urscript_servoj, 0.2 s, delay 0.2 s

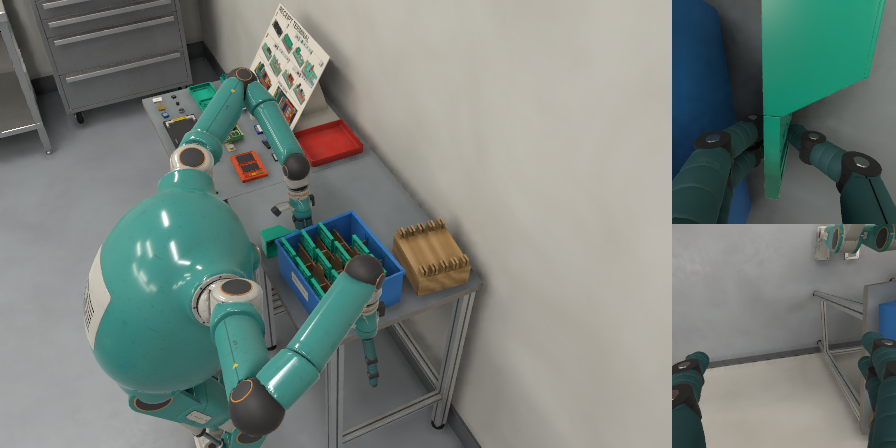R joints 106 124 -55 129 124 -100 -53, 299 -381 1042, -1 0 -100, 0 100 0, 126, tips 0 -75 146, 12 74 147, -12 74 147. L joints 110 82 -96 139 86 -61 -6, 349 183 814, -1 -14 -99, -7 99 -14, 2, tips 0 11 146, 12 -7 147, -12 -9 147. Torso joints 395. Base. Camera -25 -1134 2201, 24 67 -70, 94 -34 0
servoj([1.8466, 2.1703, -0.9542, 2.2602, 2.1596, -1.7491, -0.9251]) # right
rq_move(0) # right
set_thumb([0.000, -0.075, 0.146]) # right
set_index([0.012, 0.074, 0.147]) # right
set_middle([-0.012, 0.074, 0.147]) # right
servoj([1.9225, 1.4366, -1.6752, 2.4298, 1.4984, -1.0720, -0.0979]) # left
rq_move(251) # left
set_thumb([0.000, 0.011, 0.146]) # left
set_index([0.012, -0.007, 0.147]) # left
set_middle([-0.012, -0.009, 0.147]) # left
set_torso([0.395])
set_base([0.000, 0.000, 0.0000])

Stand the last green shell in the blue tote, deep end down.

servoj([1.9436, 1.4502, -1.6588, 2.4344, 1.5356, -1.0890, -0.1097]) # left
rq_move(255) # left
set_thumb([0.000, 0.010, 0.145]) # left
set_index([0.012, -0.007, 0.146]) # left
set_middle([-0.012, -0.009, 0.146]) # left
set_base([0.000, 0.000, 0.0004])
